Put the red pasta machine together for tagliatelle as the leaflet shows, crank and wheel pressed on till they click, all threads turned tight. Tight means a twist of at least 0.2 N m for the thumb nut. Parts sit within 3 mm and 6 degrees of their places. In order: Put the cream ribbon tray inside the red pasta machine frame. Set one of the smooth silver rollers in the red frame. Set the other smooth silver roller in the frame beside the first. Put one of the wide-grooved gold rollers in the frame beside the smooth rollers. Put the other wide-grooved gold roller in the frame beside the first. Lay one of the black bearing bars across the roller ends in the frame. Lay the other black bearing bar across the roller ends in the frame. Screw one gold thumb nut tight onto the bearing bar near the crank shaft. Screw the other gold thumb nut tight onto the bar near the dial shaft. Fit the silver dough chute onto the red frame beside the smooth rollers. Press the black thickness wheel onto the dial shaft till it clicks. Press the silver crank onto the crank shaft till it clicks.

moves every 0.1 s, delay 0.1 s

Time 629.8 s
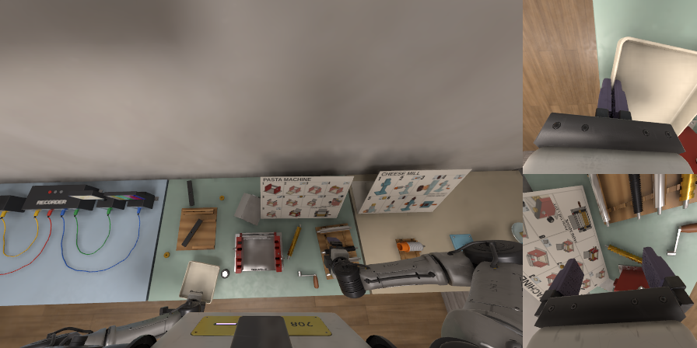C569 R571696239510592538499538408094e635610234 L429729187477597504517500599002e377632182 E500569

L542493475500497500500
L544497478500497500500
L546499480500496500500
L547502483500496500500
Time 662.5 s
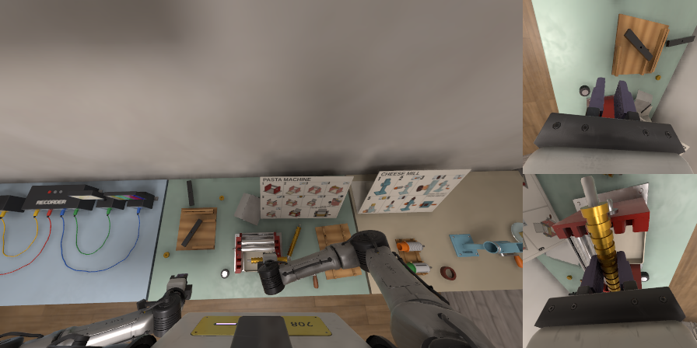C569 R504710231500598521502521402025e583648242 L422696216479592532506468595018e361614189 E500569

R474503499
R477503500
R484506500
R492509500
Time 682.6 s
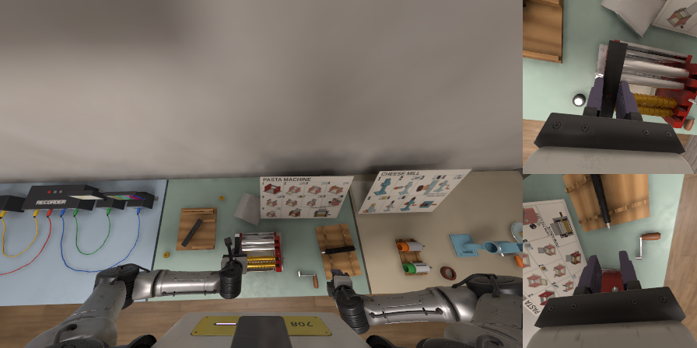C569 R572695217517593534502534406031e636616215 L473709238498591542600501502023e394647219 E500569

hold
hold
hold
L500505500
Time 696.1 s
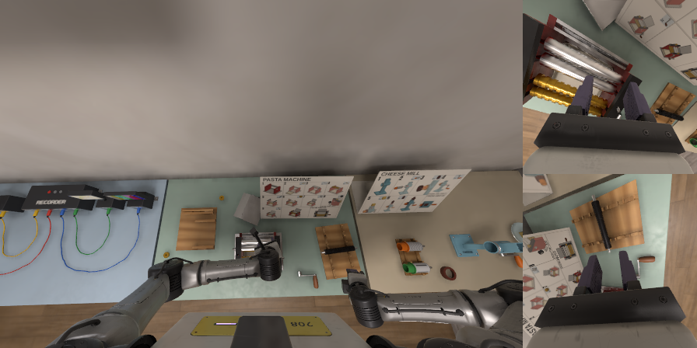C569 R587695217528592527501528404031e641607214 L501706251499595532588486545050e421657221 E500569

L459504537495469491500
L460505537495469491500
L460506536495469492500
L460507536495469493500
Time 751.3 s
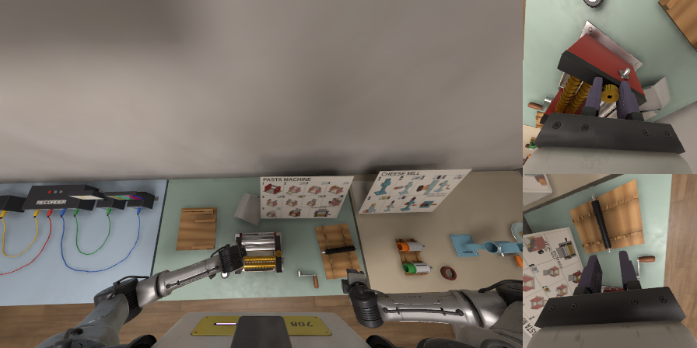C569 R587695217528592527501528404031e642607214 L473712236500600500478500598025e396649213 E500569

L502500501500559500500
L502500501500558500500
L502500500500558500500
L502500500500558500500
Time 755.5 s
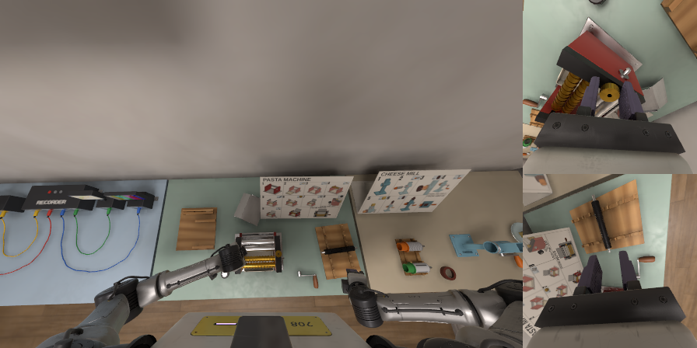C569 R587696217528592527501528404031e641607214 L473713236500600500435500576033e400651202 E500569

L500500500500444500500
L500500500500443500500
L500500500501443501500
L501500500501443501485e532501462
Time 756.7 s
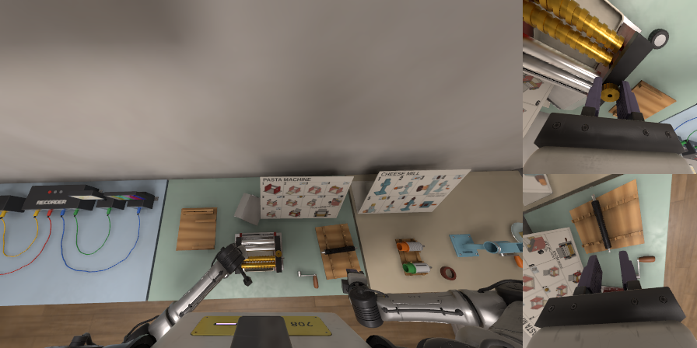C569 R587696217528592527501528404031e641607214 L473713236500600500401500484026e409653186 E500569

L501500499500557500500
L500500499500557500500
L500500500500557500500
L500500500500557500500
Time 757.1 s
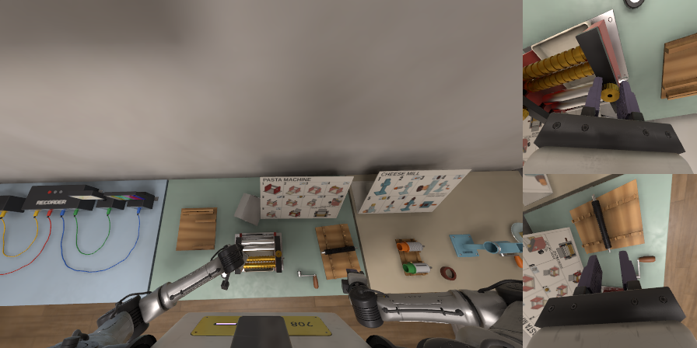C569 R587696217528592527501528404031e641607214 L473713236500600500424500565026e399651203 E500569

L500500500500557500500
L500500500500558500500e489491541
L500500500500557500500
L500500500500557500500
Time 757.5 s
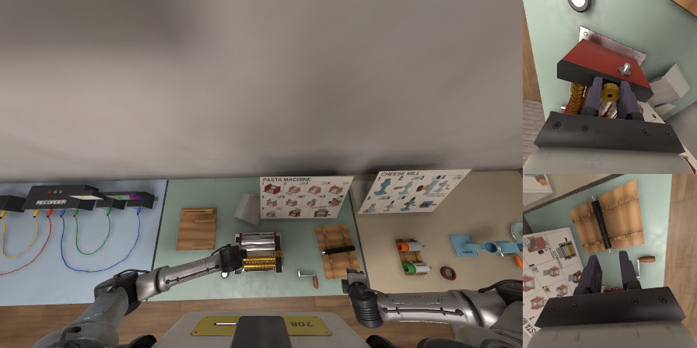C569 R587696217528592527501528404031e641607214 L473713236500600500501500600026e395647220 E500569

L500500501500557500500
L500500501500557500500
L500500501500557500500
L500500501500557500500
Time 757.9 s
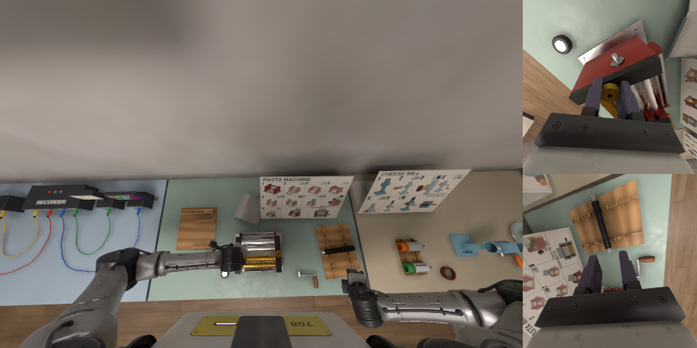C569 R587696217528592527501528404031e641607214 L473713235500600500577500563026e395643236 E500569

L500500501500557500500
L500500501500557500500
L501500501501557500500
L501500501501557500500
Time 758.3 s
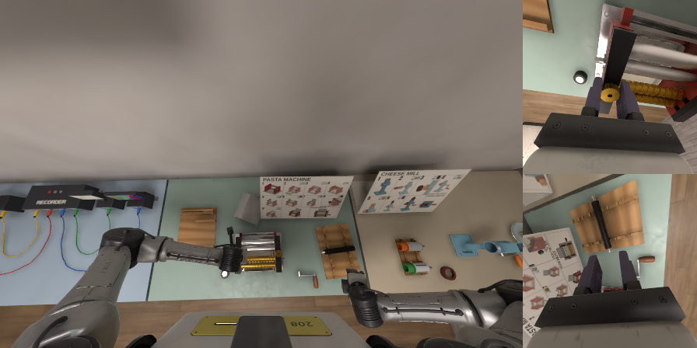C569 R587696217528592527501528404031e641607214 L473713235500600500596500472026e398637251 E500569

L501500501500557500500
L501500501500557500500
L502500501500557500500
L501500501500544500510
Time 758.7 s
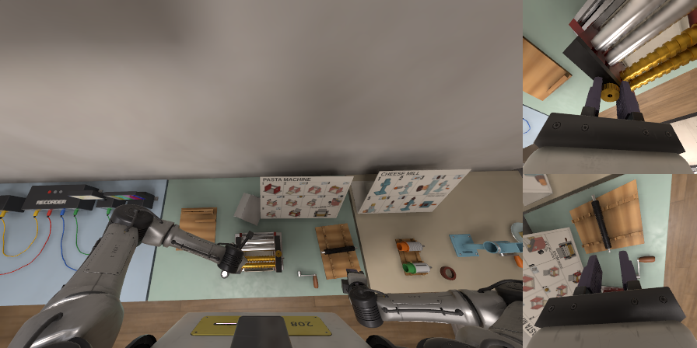C569 R587696217528592527501528404031e641607214 L473713235500600500550500413026e406630266 E500569

L501500501500521500507
Le501501500
hold
hold
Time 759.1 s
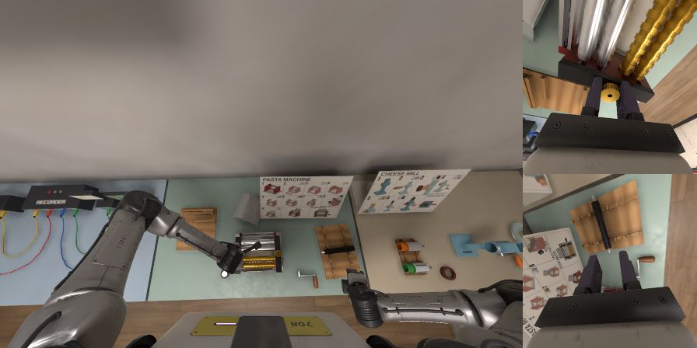C569 R587696217528592527501528404031e641607214 L472713236500600500522500402035e408628269 E500569

hold
L502500499500487500500e491508486
L501500500500464500500
L500500499500448500500
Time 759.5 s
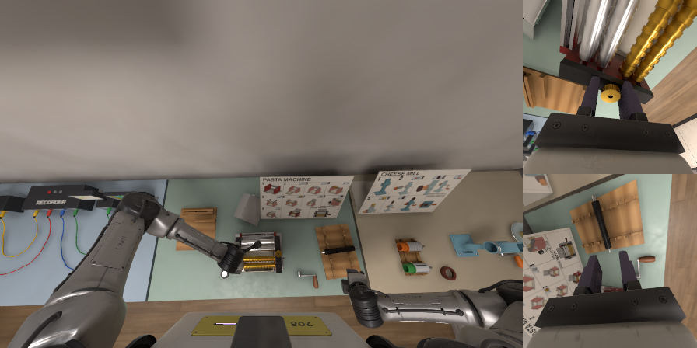C569 R587695217528592527501528404031e641607214 L473712236500600500537500407033e404631263 E500569

L500500501501443500500
L500500500501443500500
L499500500500443500500
L500500500500443500500
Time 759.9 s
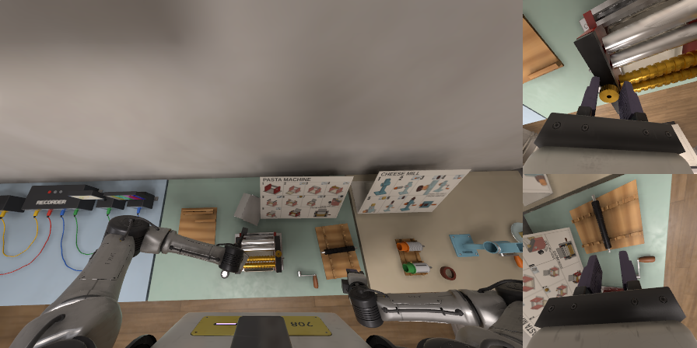C569 R587696217528592527501528404031e641607214 L473713236500600500594500467033e397639248 E500569

L500500500501443500500
L500500499501443500500
L500500500500443500500
L500500500500443500500
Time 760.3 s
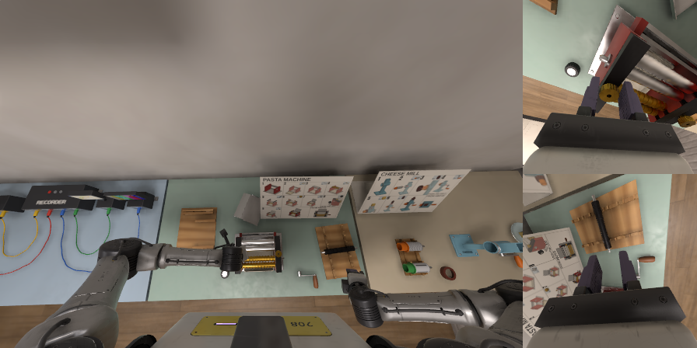C569 R587696217528592527501528404031e641607214 L473713236500600500586501551033e394644232 E500569

L501501500501443500500
L500501499501443500500
L500500500500444500500
L500500500500444500500
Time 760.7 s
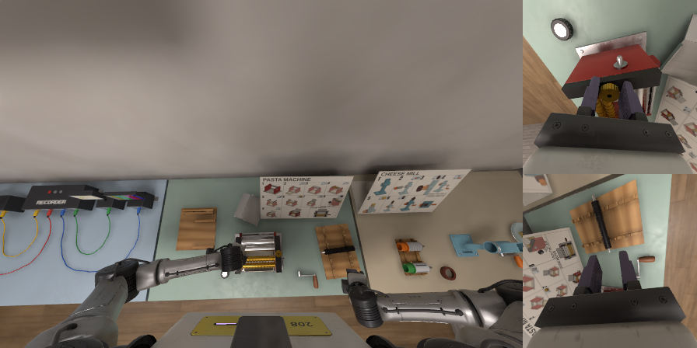C569 R587696217528592527501528404031e641607214 L473713236500600500516500599033e396648216 E500569

L501500500501443500500
L501500499500443500500
L500500500500443500500
L500500500500443500500
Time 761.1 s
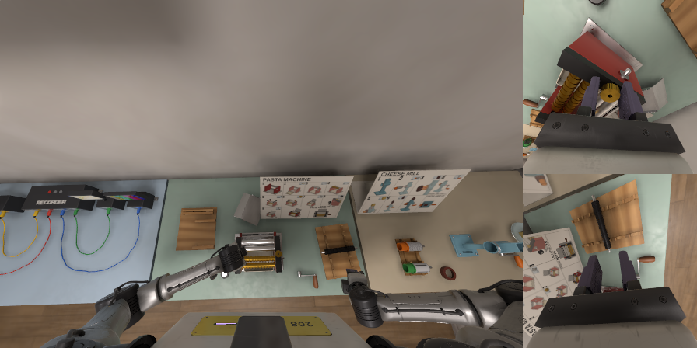C569 R587696217528592527501528404031e641607214 L473713236500600499435501576033e401652199 E500569

L500500500500443500500
L500500500501444500500
L501500500501443501500
L501500500500443500485e536500463
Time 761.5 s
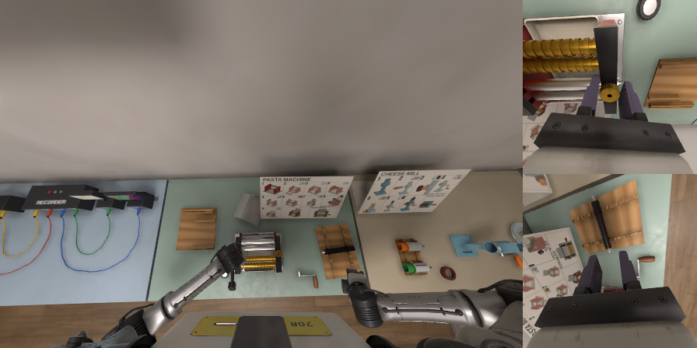C569 R587696217528592527501528404031e641607214 L473713236501600500400501499033e414653181 E500569

L501500500500443500500
L500500500500456501500
L501500499500480500500
hold
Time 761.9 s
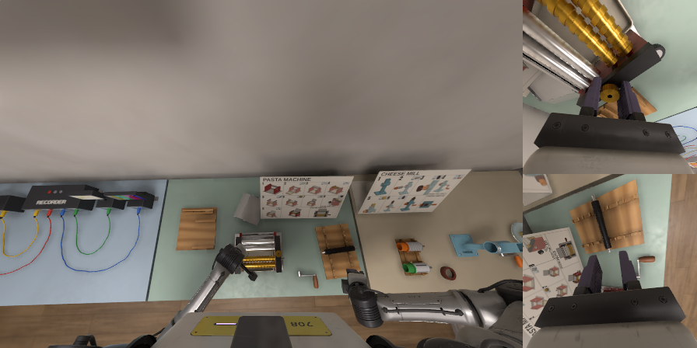C569 R588696217528592527501528404031e641607214 L473713235500600500425500433026e427652170 E500569

hold
hold
hold
L500500501501500500500
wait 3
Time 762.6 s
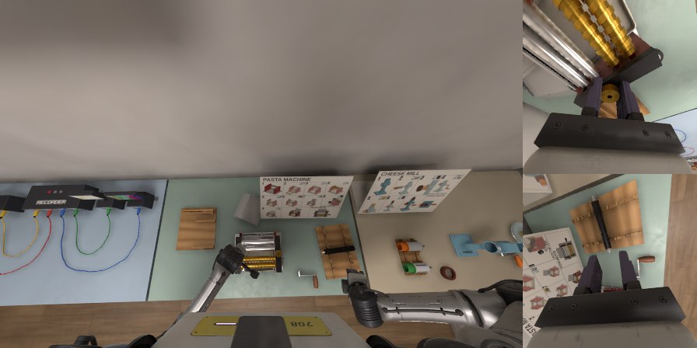C569 R587696217528592527501528404031e641607214 L473713235500600500426500433026e427652170 E500569

L500499501500504500500
L500499501500524500500
L500499501501546500500e462503530
L500499501500556500500
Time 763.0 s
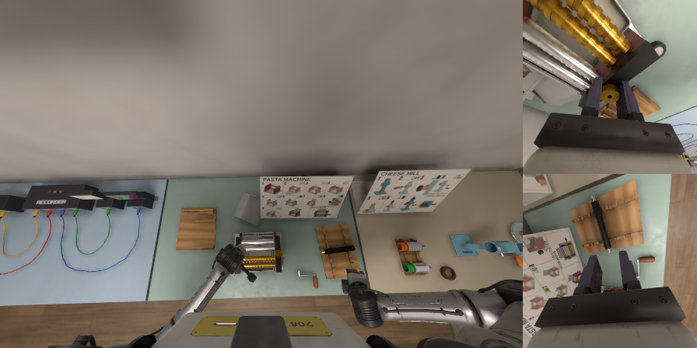C569 R587696217528592527501528404031e641607214 L473713235500600500407500463026e419653176 E500569

L500499501500557500500
L500499501500558500500
L501499501500558500500
L501499501500558500500
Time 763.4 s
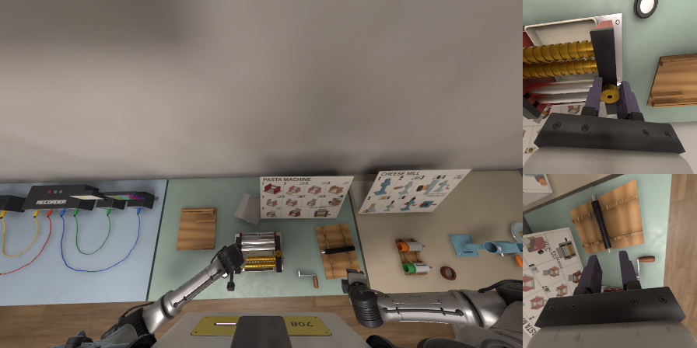C569 R587696217528592527501528404031e641607214 L473713235500600500412500547026e405652193 E500569

L501499501500558500500
L501499501500558500500
L501499501500558500500
L501499501500558500500
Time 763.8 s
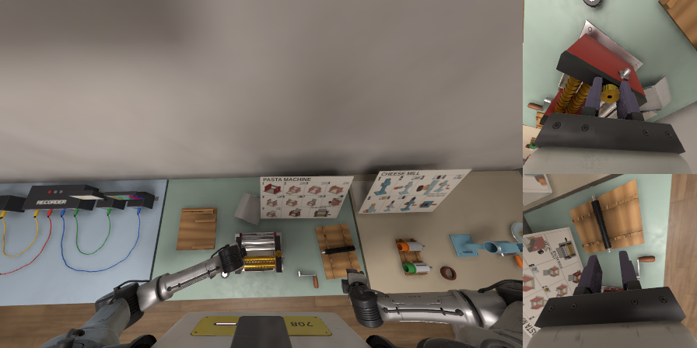C569 R587696217528592527501528404031e641607214 L473713236500600500479500598026e397650210 E500569

L501499501500558500500e491491542
L501499501500558500500
L501499500500558500500
L501500500500558500500
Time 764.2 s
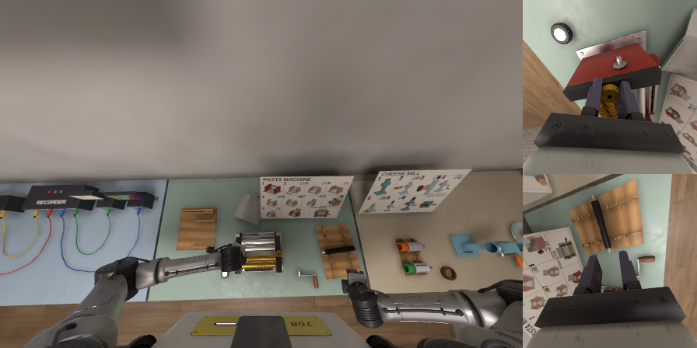C569 R587695217528592527501528404031e642607214 L473713236500600500561500579026e394646227 E500569

L501500500500558500500
L501499500500557500500
L501499500500557500500
L501499500500558500500
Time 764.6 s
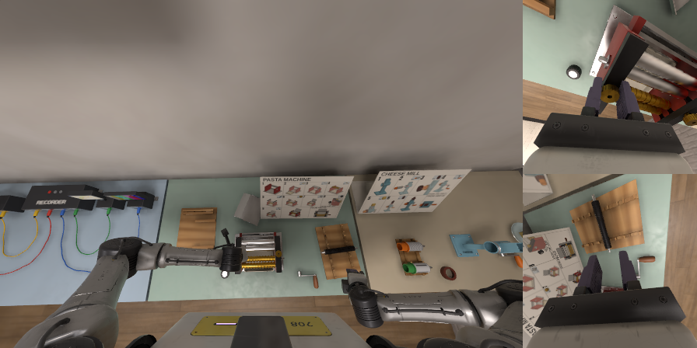C569 R587695217528592527501528404031e641607214 L473713236500600500600500504026e396641242 E500569

L501499500500557500500
L501499500500557500500
L501500500500557500500
L500499500500557500500
